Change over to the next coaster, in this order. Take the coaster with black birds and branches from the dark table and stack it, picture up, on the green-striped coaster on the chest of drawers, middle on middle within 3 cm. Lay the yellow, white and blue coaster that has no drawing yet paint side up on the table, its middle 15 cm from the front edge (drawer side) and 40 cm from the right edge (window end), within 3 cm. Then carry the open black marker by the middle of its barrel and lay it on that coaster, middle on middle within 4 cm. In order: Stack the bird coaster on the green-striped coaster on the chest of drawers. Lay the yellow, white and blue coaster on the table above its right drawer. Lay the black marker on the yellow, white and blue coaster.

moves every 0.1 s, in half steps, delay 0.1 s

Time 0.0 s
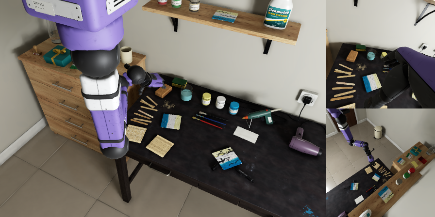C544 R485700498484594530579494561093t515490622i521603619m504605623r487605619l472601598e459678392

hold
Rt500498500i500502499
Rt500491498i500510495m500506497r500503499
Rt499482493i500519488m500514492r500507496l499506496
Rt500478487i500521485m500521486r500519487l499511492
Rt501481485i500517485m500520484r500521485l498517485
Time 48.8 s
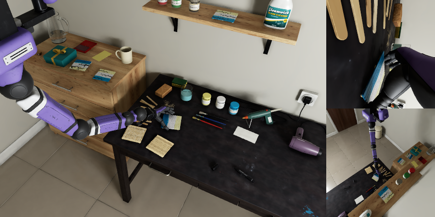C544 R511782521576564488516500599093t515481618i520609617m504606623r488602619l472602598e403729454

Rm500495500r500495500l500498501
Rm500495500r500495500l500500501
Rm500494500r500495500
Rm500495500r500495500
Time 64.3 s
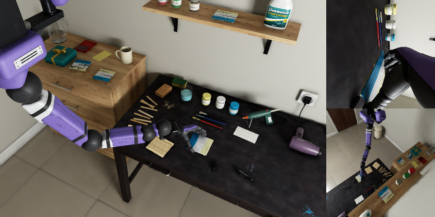C544 R547762465567566466545500589093t515482618i521608616m504597623r488597619l472596601e421727436

Ri500499501 B500477500
B500468500
B499459500
B499451500
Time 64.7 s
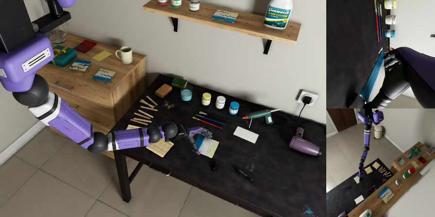C544 R555762460567566466545500589093t515482618i521608616m504597623r488597619l472596601e429727433

B500444500
B500438500
B499434500
B498430500
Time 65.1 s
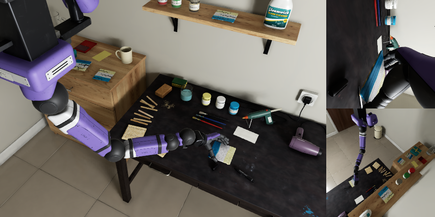C544 R577762450567566466545500589093t515482618i521608617m504597623r488597619l472596601e448727423

B499427499
B499426499
B499426500
B499428500
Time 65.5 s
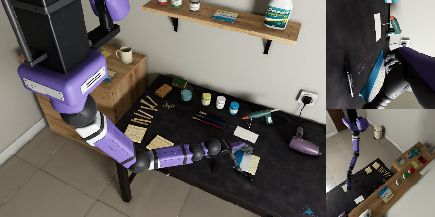C544 R603762436567566466545500589093t515482618i521608617m504597623r488597619l472596601e474727409

B500430500
B499435500
B499440500
B499446500
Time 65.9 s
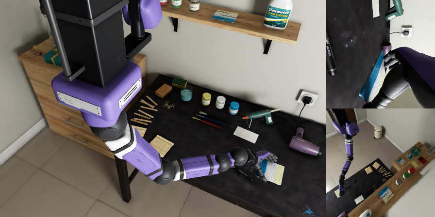C544 R629762423567566466545500589093t515482618i521608617m504597623r488597619l472596601e500727396

B500452500
B500461500
Rt499503500i501498500m500495500 B500470500
B499479500
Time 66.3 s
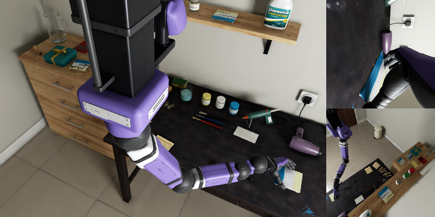C544 R645762415567566466545500589093t515482618i521608617m504597623r488597619l472596601e518727387

B499488500
hold
hold
hold
